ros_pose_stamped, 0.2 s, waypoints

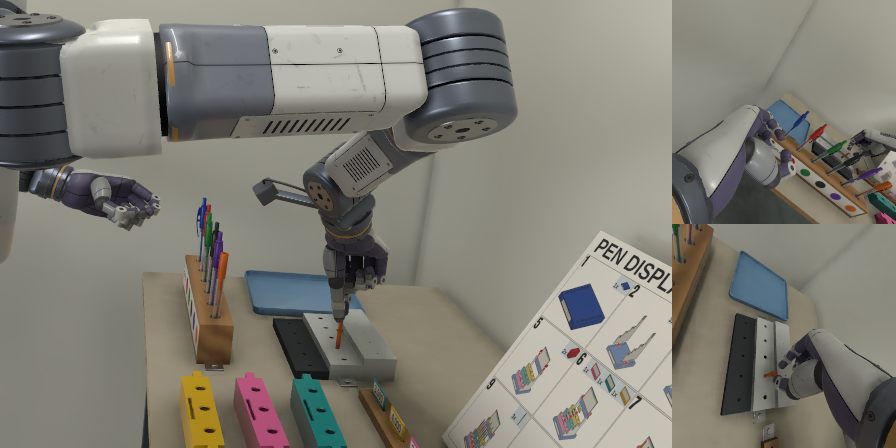R 604 -104 859, 4 -8 -100, 87 49 0, 4, tips 15 33 124, 15 60 126, 6 44 74, -10 40 66, -21 39 60. L 537 262 900, 12 -93 -34, -99 -13 0, 7, tips 18 -31 106, 18 -63 108, 6 -44 74, -10 -41 66, -22 -39 60. Camera -258 -826 1245, 73 64 -23, 68 -73 13
right_pose: {position: {x: 0.6038, y: -0.1038, z: 0.8594}, orientation: {x: 0.506, y: 0.862, z: -0.023, w: 0.038}}
right_gripper: {position: 0.0035}
right_thumb: {thumb_x: 0.0152, thumb_y: 0.0334, thumb_z: 0.1241}
right_index: {index_x: 0.0155, index_y: 0.0603, index_z: 0.1255}
right_middle: {middle_x: 0.0062, middle_y: 0.0436, middle_z: 0.0739}
right_ring: {ring_x: -0.0099, ring_y: 0.0402, ring_z: 0.0657}
right_little: {little_x: -0.0212, little_y: 0.0394, little_z: 0.0596}
left_pose: {position: {x: 0.5372, y: 0.2616, z: 0.8997}, orientation: {x: 0.616, y: -0.538, z: 0.432, w: 0.380}}
left_gripper: {position: 0.0068}
left_thumb: {thumb_x: 0.0176, thumb_y: -0.0314, thumb_z: 0.1061}
left_index: {index_x: 0.0180, index_y: -0.0627, index_z: 0.1081}
left_middle: {middle_x: 0.0063, middle_y: -0.0436, middle_z: 0.0739}
left_ring: {ring_x: -0.0099, ring_y: -0.0406, ring_z: 0.0659}
left_little: {little_x: -0.0217, little_y: -0.0387, little_z: 0.0599}

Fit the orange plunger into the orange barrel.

right_pose: {position: {x: 0.6053, y: -0.1037, z: 0.8424}, orientation: {x: 0.506, y: 0.861, z: -0.021, w: 0.040}}
right_gripper: {position: 0.0034}
right_thumb: {thumb_x: 0.0151, thumb_y: 0.0343, thumb_z: 0.1238}
right_index: {index_x: 0.0157, index_y: 0.0599, index_z: 0.1256}
right_middle: {middle_x: 0.0061, middle_y: 0.0436, middle_z: 0.0747}
right_little: {little_x: -0.0210, little_y: 0.0394, little_z: 0.0597}
left_pose: {position: {x: 0.5370, y: 0.2616, z: 0.8995}, orientation: {x: 0.616, y: -0.538, z: 0.432, w: 0.380}}
left_gripper: {position: 0.0072}
left_thumb: {thumb_x: 0.0178, thumb_y: -0.0310, thumb_z: 0.1067}
left_index: {index_x: 0.0180, index_y: -0.0629, index_z: 0.1082}
left_middle: {middle_x: 0.0063, middle_y: -0.0437, middle_z: 0.0740}
left_ring: {ring_x: -0.0099, ring_y: -0.0407, ring_z: 0.0660}
left_little: {little_x: -0.0214, little_y: -0.0386, little_z: 0.0598}
